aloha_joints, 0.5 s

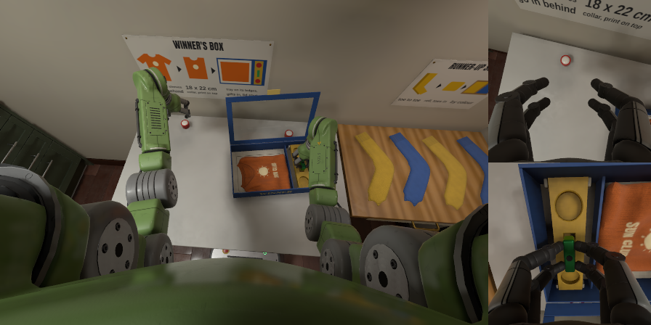R joints 4 3 23 71 140 119 37, 502 -230 74, 0 0 -100, -15 99 0, 13, tips 18 -15 145, 18 14 145, -18 14 145, -18 -14 145. L joints 13 -3 63 47 149 102 -123, 618 321 225, 36 8 -93, 20 -98 0, 64, tips 18 40 147, 18 -40 146, -18 -40 147, -18 40 147. Torso joints 845. Base. Camera 96 5 871, 44 3 -90, 7 -100 0
[0.230, -0.060, 1.096, 0.821, 2.599, 1.778, -2.149, 0.51, 0.018, 0.040, 0.147, 0.018, -0.040, 0.146, -0.018, -0.040, 0.147, -0.018, 0.040, 0.147, 0.077, 0.048, 0.398, 1.238, 2.442, 2.070, 0.643, 0.10, 0.018, -0.015, 0.145, 0.018, 0.014, 0.145, -0.018, 0.014, 0.145, -0.018, -0.014, 0.145, 0.845, 0.000, 0.000, 0.000]

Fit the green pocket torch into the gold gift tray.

[0.231, -0.060, 1.096, 0.821, 2.599, 1.778, -2.149, 0.51, 0.018, 0.039, 0.147, 0.018, -0.040, 0.146, -0.018, -0.040, 0.147, -0.018, 0.040, 0.147, 0.076, 0.063, 0.366, 1.218, 2.473, 2.015, 0.675, 0.00, 0.018, -0.003, 0.140, 0.018, -0.003, 0.138, -0.018, -0.004, 0.137, -0.018, 0.004, 0.137, 0.845, 0.000, 0.000, 0.000]
